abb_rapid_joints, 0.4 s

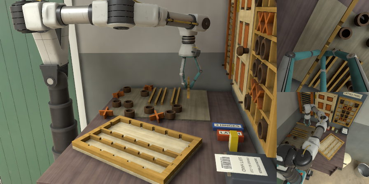R joints 92 11 -103 52 -82 80 43, 656 9 101, 0 0 -100, -100 5 0, 5, tips 0 -13 199, 5 4 198, -6 4 198. Torso joints 439. Base. Camera 600 -1120 458, -15 93 -32, 99 14 -4
MoveAbsJ [91.6,11.0,-103.2,52.4,-81.5,80.3,43.4], vmax, fine, tool0;
g_MoveTo 5.1;
Set_thumb [0.0,-13.1,198.9];
Set_index [5.2,4.3,197.7];
Set_middle [-5.5,4.3,197.8];
Set_torso [439.3];
Set_base [0.0,0.0,0.0];

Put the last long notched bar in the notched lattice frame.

MoveAbsJ [95.1,25.9,-104.5,69.8,-81.3,78.9,32.7], vmax, fine, tool0;
g_MoveTo 0.0;
Set_thumb [0.0,-2.0,195.2];
Set_index [0.0,-4.3,194.7];
Set_middle [0.4,-4.3,194.1];
Set_torso [438.0];
Set_base [0.1,-0.2,0.0];
